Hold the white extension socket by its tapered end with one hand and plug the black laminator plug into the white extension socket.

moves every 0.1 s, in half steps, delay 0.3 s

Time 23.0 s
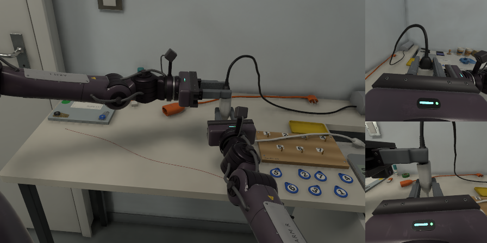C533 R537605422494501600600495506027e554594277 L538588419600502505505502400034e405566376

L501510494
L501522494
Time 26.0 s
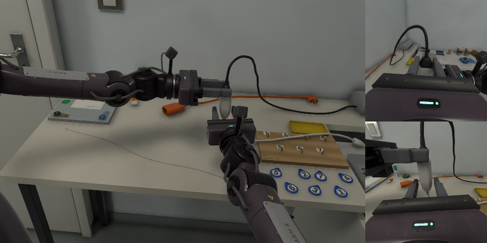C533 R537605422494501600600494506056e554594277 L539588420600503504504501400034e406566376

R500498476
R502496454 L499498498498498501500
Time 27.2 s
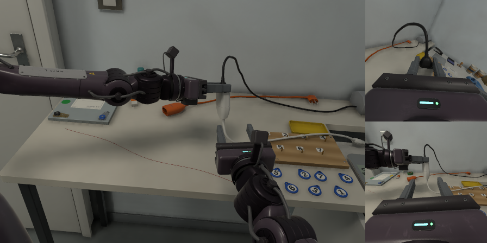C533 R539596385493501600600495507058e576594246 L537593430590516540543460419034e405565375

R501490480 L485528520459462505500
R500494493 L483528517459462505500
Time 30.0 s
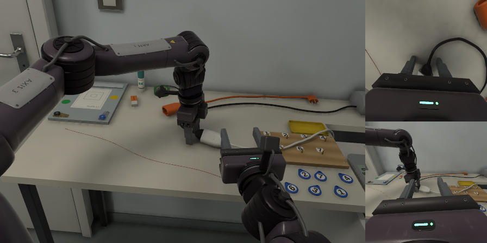C533 R540592378493501600600495507058e578592239 L518636431511599509532488594055e453559378

hold
L499480496
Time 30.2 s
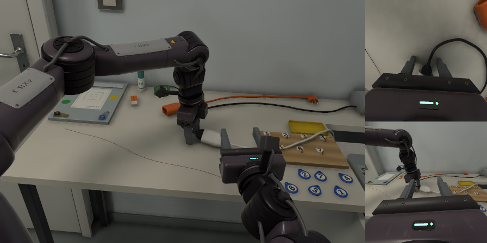C533 R540592378493501600600494507058e578592239 L518636431511599509532488594055e453559378

L497456495502500499500e504472495
L497430492507500495500e482450496
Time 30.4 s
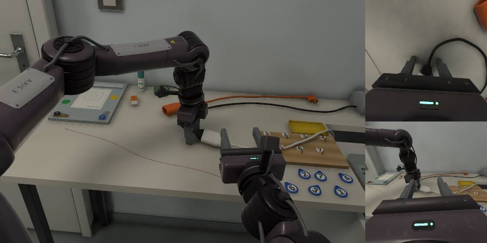C533 R540592378493501600600495507058e578592239 L518636431511599509532488594055e453559378

L494416487511500492500e460442496
L489412481515500490500e443448496
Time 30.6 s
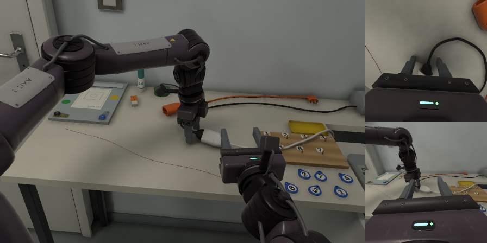C533 R540592378493501600600495507058e578592239 L518632431511599510532487594055e452556378

L484416477519500489500
L483430476517500490500e438474495
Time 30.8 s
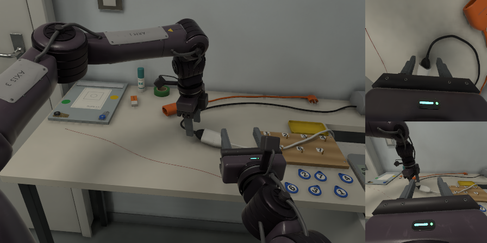C533 R540592378493501600600495507058e578592239 L517623430514598514532482593055e446549378

L485450476513500491500e457478494
L493472483e479486495
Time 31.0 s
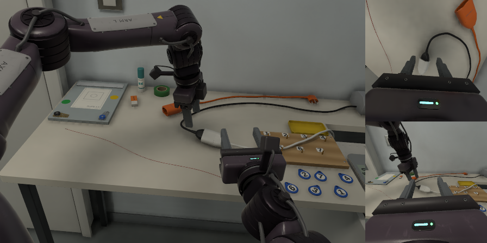C533 R540592378493501600600494507058e578592239 L515612427519595523530472591055e438545378

hold
hold
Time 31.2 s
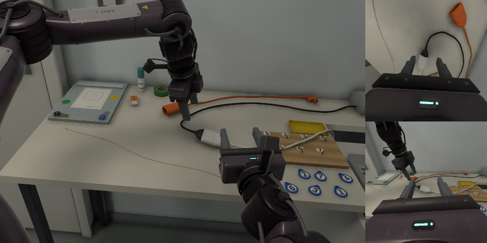C533 R540592378493501600600494507058e578592239 L514608425522594526529468590055e432542377

hold
hold
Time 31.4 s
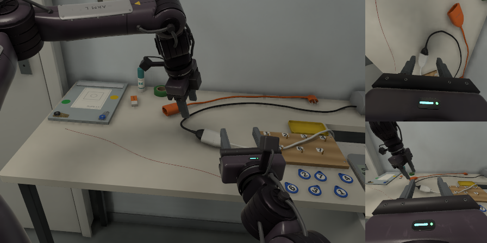C533 R540592378493501600600494507058e578592239 L514607425522594526529468590055e431542377

hold
hold
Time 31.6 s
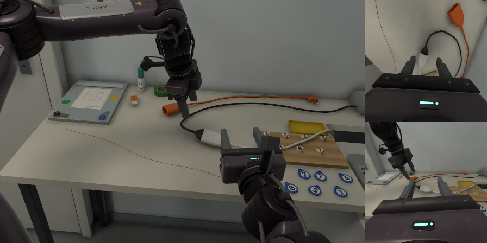C533 R540592378493501600600495507058e578592239 L514607425522594526529468590055e431542377

hold
hold
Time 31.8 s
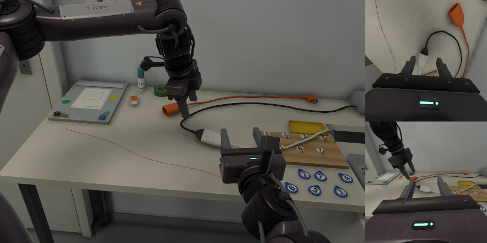C533 R540592378493501600600494507058e578592239 L514607425522594526529468590055e431542377

hold
hold
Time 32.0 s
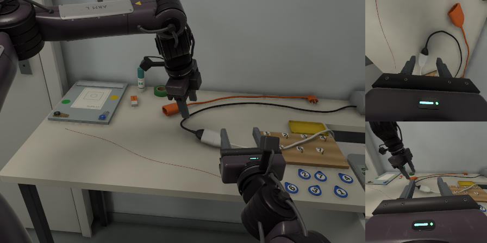C533 R540592378493501600600494507058e578592239 L514607425522594526529468590055e431542377

hold
hold
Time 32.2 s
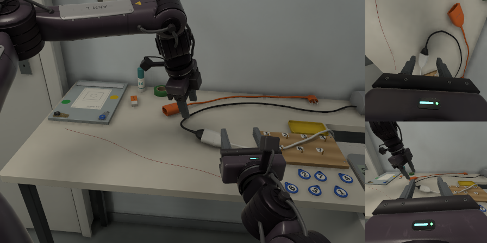C533 R540592378493501600600495507058e578592239 L514607425522594526529468590055e431542377

hold
hold
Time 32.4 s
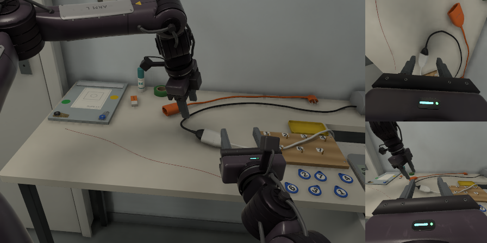C533 R540592378493501600600494507058e578592239 L514607425522594526529468590055e431542377

done
